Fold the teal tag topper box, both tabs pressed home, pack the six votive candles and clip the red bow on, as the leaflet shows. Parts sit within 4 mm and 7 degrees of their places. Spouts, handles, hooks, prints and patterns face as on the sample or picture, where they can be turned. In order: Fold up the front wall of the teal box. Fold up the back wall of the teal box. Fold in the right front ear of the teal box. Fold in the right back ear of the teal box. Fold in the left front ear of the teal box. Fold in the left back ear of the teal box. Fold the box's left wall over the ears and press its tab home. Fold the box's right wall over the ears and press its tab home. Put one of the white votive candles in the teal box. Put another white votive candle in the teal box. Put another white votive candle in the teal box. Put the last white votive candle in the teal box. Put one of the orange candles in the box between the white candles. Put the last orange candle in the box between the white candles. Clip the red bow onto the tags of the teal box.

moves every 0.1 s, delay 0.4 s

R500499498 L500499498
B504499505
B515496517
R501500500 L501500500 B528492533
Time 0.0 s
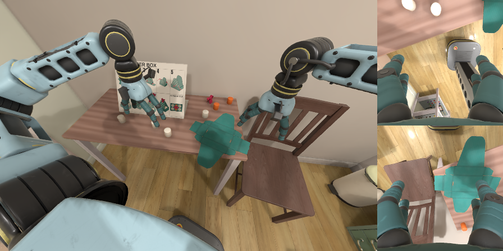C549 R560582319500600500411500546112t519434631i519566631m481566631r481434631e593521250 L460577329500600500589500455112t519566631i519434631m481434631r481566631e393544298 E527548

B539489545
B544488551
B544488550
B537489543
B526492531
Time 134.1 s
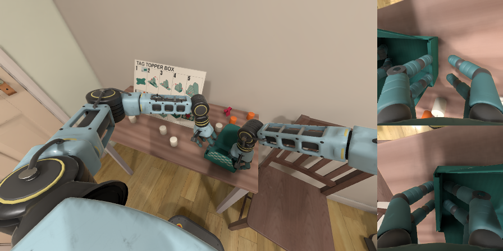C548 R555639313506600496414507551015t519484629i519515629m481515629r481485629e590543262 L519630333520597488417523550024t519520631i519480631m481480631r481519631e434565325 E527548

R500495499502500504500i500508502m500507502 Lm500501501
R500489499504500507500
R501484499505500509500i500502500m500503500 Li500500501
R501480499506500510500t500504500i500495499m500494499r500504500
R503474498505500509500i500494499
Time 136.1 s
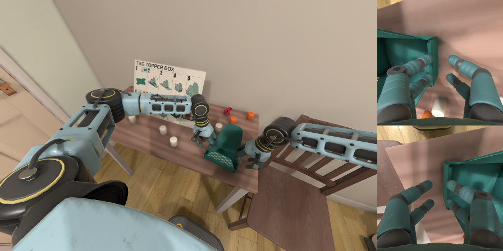C548 R559627310488599507415486550023t519480631i519519631m481519631r481481631e604539249 L519630333520597489417523550024t519520631i519480631m481480631r481519631e434565325 E527548

hold
R500500500
Lm500501500
hold
R499502500
R499506500 Li500500501
R499509500
R499511500
R500511499
R500514499
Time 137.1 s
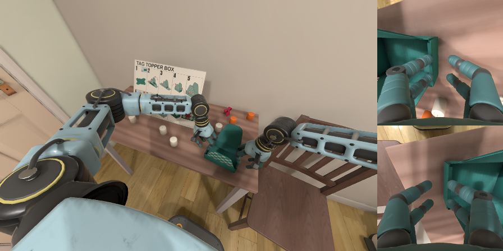C548 R559627310488599507415486550023t519480631i519519631m481519631r481480631e604539249 L519630333520597488417523550024t519520631i519480631m481480631r481519631e434565325 E527548

R500514499i500502501m500502501
Lm500501501
hold
Ri500503502m500503502 Li500501501
Ri500504503
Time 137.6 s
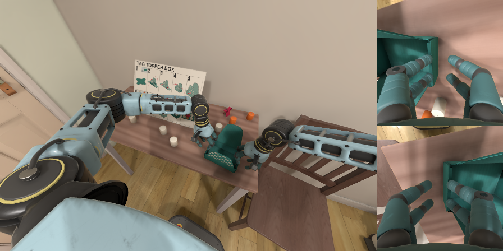C548 R559629311488599508415485550022t519480631i519519630m481519630r481480631e604540250 L520630334520597489417523550024t519520631i519480631m481480631r481519631e434565325 E527548

Rm500504503
Lm500501500
Ri500505503m500505503
Ri500505503m500505503
R501505499i500505503 L500501500
R500494499i500505504m500505503 L501491499
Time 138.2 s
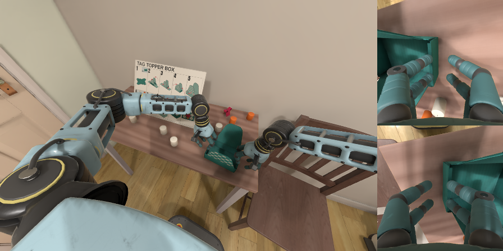C548 R559630311486599508415484550022t519480631i519518630m481518630r481480631e604541250 L520630334521597489417523550024t519520631i519480631m481480631r481519631e435565326 E527548

R496488502497500496500m500505503 L505486497502500503500
R488487506496500493500 L510486493504500506500e516490504
R485490506496500493500i500502501m500501501 L511490490504500507500i500500499m500499500e522489505
R488494503i500498498m500497498 L508495492503500505500e517494503
R494497501499500497500i500497497 Le511496502
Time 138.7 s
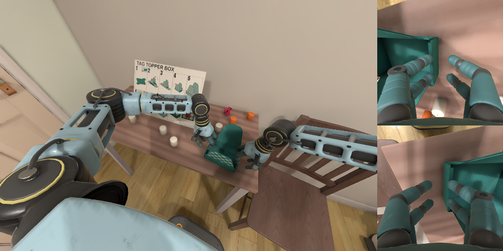C548 R559629310487599507415485550025t519480631i519521632m481521632r481480631e604540249 L520629333520597488416523550024t519520631i519480632m481481631r481519631e434565325 E527548

Ri500497498m500497498 Li500499500
hold
hold
hold
hold
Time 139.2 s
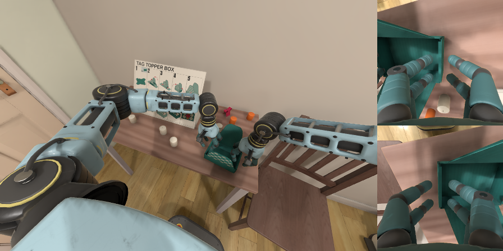C549 R555626312494600503414493550025t519480631i519521632m481521632r481480631e599538253 L523626331513599492415516550023t519520631i519481631m481480631r481519631e440562326 E527548

hold
hold
R500500498
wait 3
R499509499499500499500 L501508498501500501500
R498517500498500498500 L502517498502500503500
R498524500498500497500 L502524498502500504500
R498525500498501496500t500505500i500494500m500495500r500504500 L502525498502501504500t500494500i500505500m500506500r500495500
R498519500498501496500 L501519498502501503500
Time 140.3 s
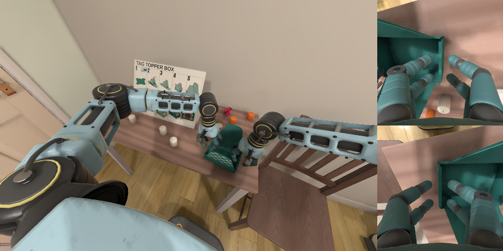C549 R555626312494600504414493551024t519480631i519520631m481520631r481480631e598537253 L523626331513599492415515550024t519520631i519480631m481480631r481519631e440562326 E527548

R498512499t500505500i500494500m500495500r500504500 L501512498502500503500t500494500i500505500m500506500
R499506499499500498500t500505500i500494500m500495500r500504500 L500505499502500502500t500494500i500505500m500506500r500495500
Rt500505500i500494500m500495500r500504500 Lt500494500i500505500m500506500r500495500
Rt500505500i500494500m500495500r500504500 Lt500494500i500505500m500506500
Rt500505500i500494500m500495500r500504500 L500500499i500505500m500506500r500495500
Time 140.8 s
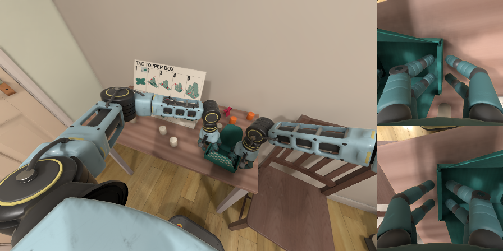C549 R554634312498600500414499551016t519484631i519516631m481516631r481483631e595541257 L523634330509599494415510551015t519515631i519484631m481484631r481516631e443564326 E527548

Rt500499500i500494500m500495500r500504500 Lt500499499i500505500m500501499r500495500
Ri500499499m500495500r500504500 Lt500497499i500502500m500503499r500499500
Rt500503499i500497499m500499500r500501500 Lt500493497i500507497m500509496r500494497
Rt500505499i500496498m500498499r500503499 Lr500493496
R500499499501500500500t500502500i500498500m500500499r500501499 L500500499500500499500t500498499i500502499m500503499r500498499
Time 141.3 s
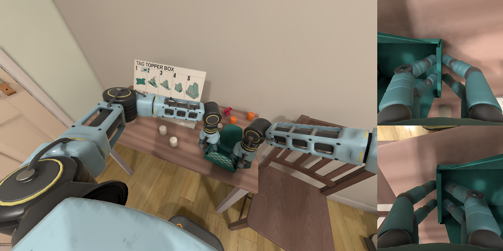C549 R554635312500600500414500551004t519489632i519509632m481510631r481488631e594542258 L523635331507600496415508552004t519510632i519489632m481490632r481511631e445565326 E527548

R500499499501500501500t500498500i500501500m500501500r500499500 L500499499499500498500t500502500i500498500m500498500r500502500
Rt500496500i500503500m500504500r500496500 Lt500504500i500496500m500495500r500504501
R500498499501500502500t500494500i500505500m500505500r500494500 L499498499t500506500i500494500m500494500r500505500
R500493499502500503500t500485500i500518500m500516500r500484500 L499493499498500497500t500516500i500485500m500484500r500515500
R501486498503500505500t500497500i500507500m500506500r500496500 L499486499497500495500t500505500i500496500m500495500r500504500
R502477498503500504500t500498499i500506499m500505499r500498499 L498477500t500503500i500496500m500496500r500504500
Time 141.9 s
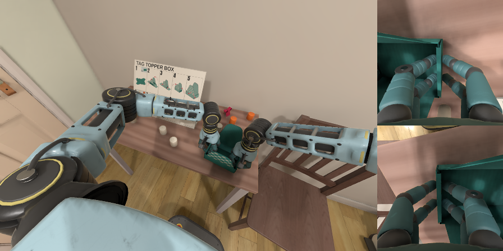C549 R554635312499600500414499551005t519488632i519509632m481510631r481488631e594542258 L523635331508600495415510552005t519510632i519489632m481490632r481511631e444565326 E527548

R502472497i500500499r500502500 L497472500t500499499i500500499
R502477497r500501500 L497477500m500500499
R501486498
Rt500501500
hold
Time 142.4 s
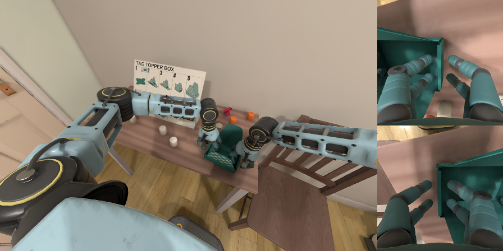C549 R555631312495600503414494551024t519480631i519520632m481520631r481479631e597540255 L523630330513599493415515551023t519520632i519480632m481480632r481520631e441564326 E527548

hold
hold
hold
hold
R499497498504500506500e507498493
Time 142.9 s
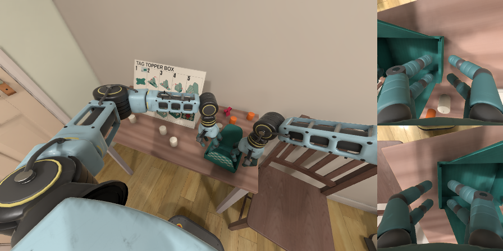C549 R555626312494600503414493551024t519480631i519520631m481520631r481480631e598538253 L522626331513599492415515551025t519520631i519480631m481480631r481520631e440562326 E527548

R498494497507500511500
R497492496509500515500
R497491496510500517500
R496491496511500518500
R496491497511500518500
R495491497511500518500
R494492495510500517500
